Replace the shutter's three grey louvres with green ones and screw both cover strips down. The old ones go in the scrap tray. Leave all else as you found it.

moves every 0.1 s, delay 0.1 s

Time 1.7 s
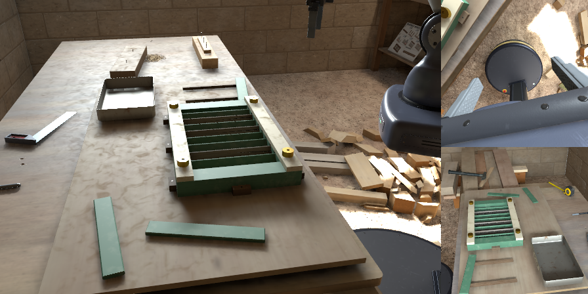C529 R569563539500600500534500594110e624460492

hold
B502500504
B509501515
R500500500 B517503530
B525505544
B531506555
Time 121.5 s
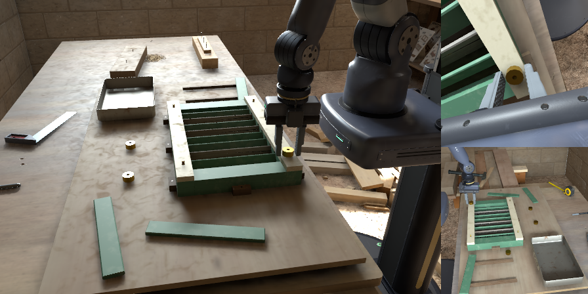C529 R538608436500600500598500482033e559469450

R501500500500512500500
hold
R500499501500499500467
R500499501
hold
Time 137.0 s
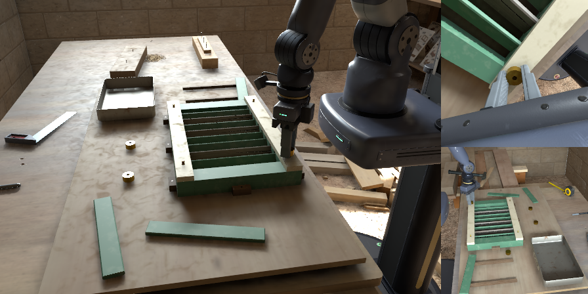C529 R538607436500600500525500597023e560468450

R501499501500443499500
R501499501500443499500
R501499501500444499500
R501499501500444499500
R501499502500444499500
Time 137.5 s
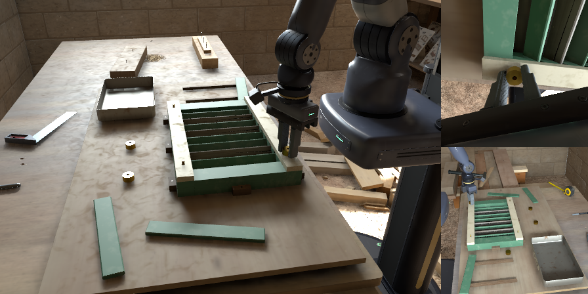C529 R538607436499600500429500570023e560468450

R501499502500444499500
R501499502500443499500
R501499502500444499500
R500499502500444499500
R500499502500444499500
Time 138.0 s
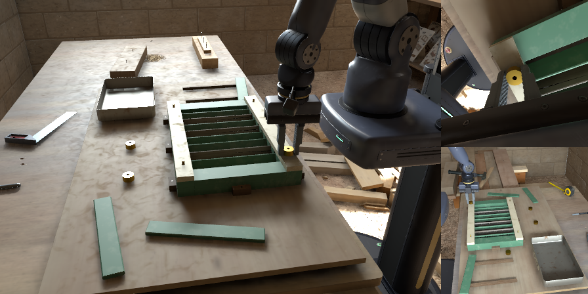C529 R538607436500600500404499474023e560468450

R500499502500443500500
R500499502500443500500
R500499502500444500500
R500499501500444500500
R500499501500444500500
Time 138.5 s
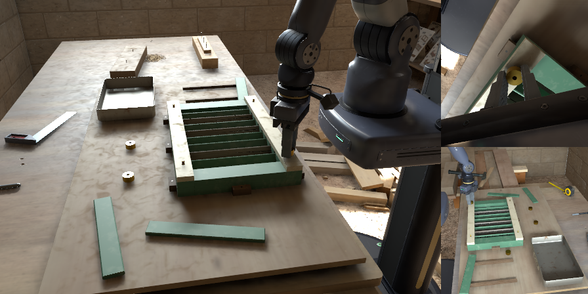C529 R538607436500600500475500403023e560468450

R500499501500447500500
R499499501500468500500
R499499501500488500500
hold
hold
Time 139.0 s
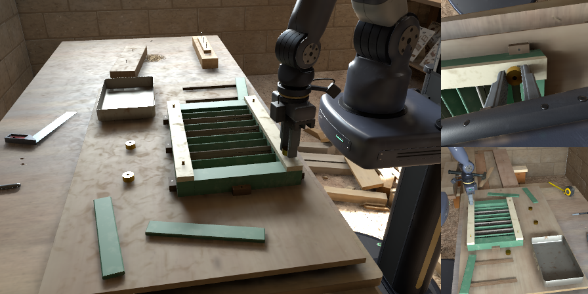C529 R538607436500600500535500407023e560468450

R500499501500501500510
hold
R500500501
hold
R500500500500504500500
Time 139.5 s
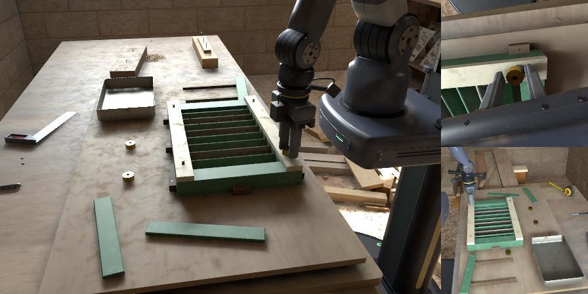C529 R538607436500600500535500406033e560468450

R500499500500521500500
R500499501500541500500
R500500501500550500500
R501500501500552500500
R500500501500553500500
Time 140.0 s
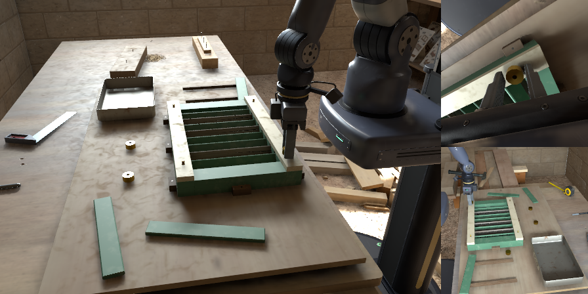C529 R538607436500600500476500403033e560468450

R500499501500551500500
R500500500500551500500
R501500500501552500500
R500500501501552500500
R500499501500551500500
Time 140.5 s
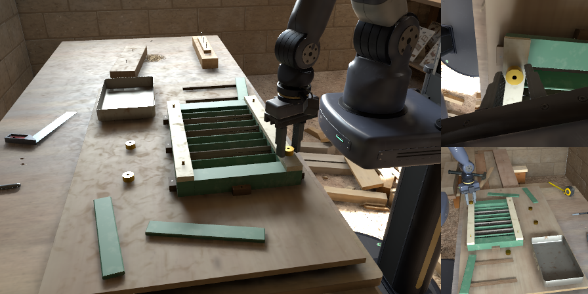C529 R538607436500600500406500465033e560468450

R500499501500551500500
R501500501500551500500
R500500500500552500500
R500500500500551500500
R500499501500552500500
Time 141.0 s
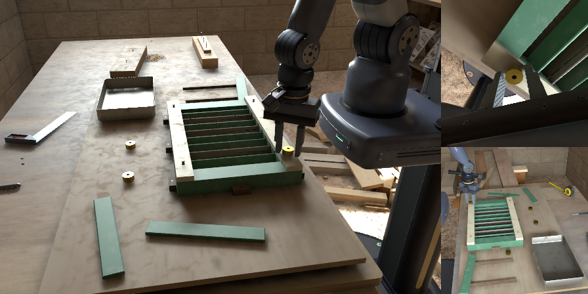C529 R538607436500600500418500557033e560468450

R501499501500552500500
R501500501500552500500
R500500500501552500500
R500500500501551500500
R500499501500548501500
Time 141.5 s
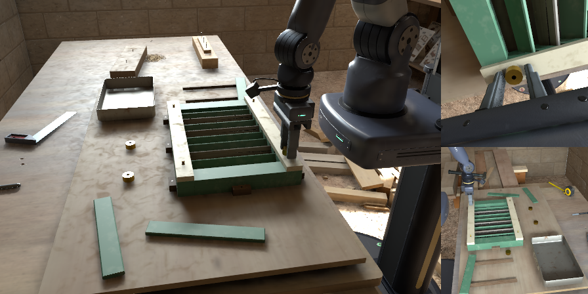C529 R538607436500600501500499600033e560468450

R500499501500531501500
hold
hold
R501500501500500500467
hold
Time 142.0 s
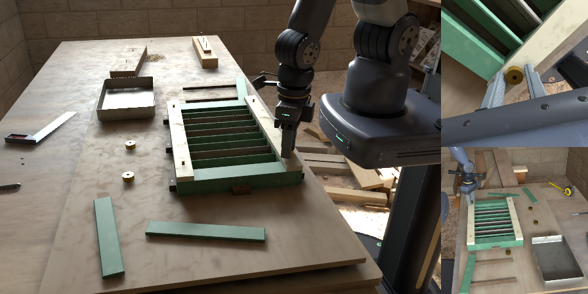C529 R538607436500600501536500593033e560468450

hold
hold
R500500501500496500500
R500500501500478499500
R500500501500459499500
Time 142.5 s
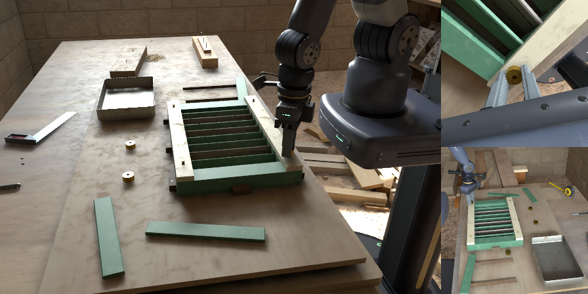C529 R538607436500600500531500595023e560468450

R500500501500451500500
R500500501500449500500
R500500501500448499500
R500500501500448499500
R500500501500448499500
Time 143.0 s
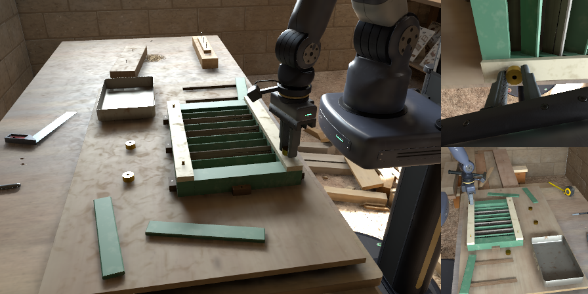C529 R538607436500600500442500582023e560468450

R500500501500449500500
R500500501499448500500
R500500501500448499500
R500500501500448499500
R500500501500449499500
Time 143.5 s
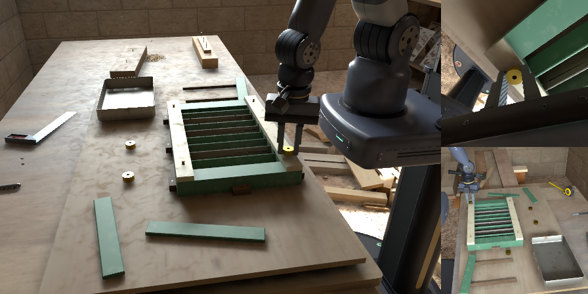C529 R538607436500600500400500499023e560468450

R500500501500448500500
R500500501500448499500
R500500501500448499500
R500500501500448499500
R500500501500449499500
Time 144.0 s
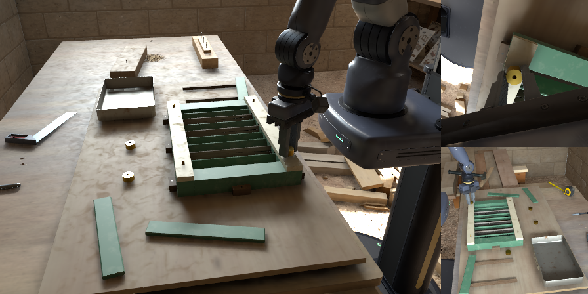C529 R538607436500600500444500417023e560468450

R500500501500448499500
R500500501500447500500
R500499501500452500500
R501498501500470500500
R501496501
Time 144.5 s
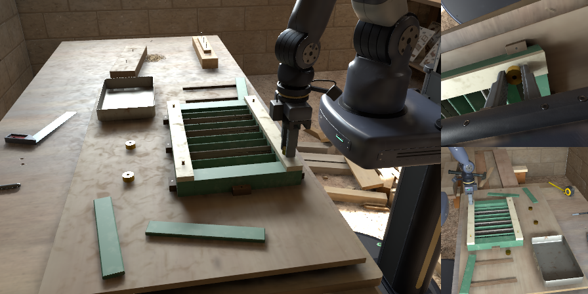C529 R538607436500600500531500405023e561468450

hold
hold
R500500501500500499500
hold
hold
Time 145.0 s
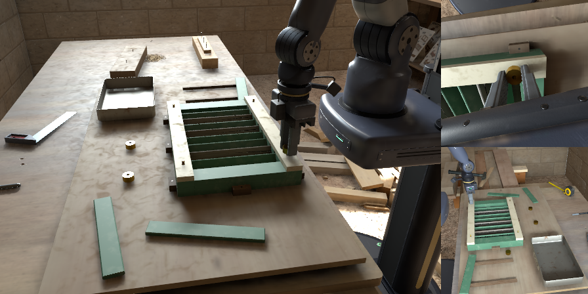C529 R538606436500600500535500406023e561468451

R500489500500505501500
R500481497500513501500
R502482482500527500500
R502489465500540500500
R503495454500545500500
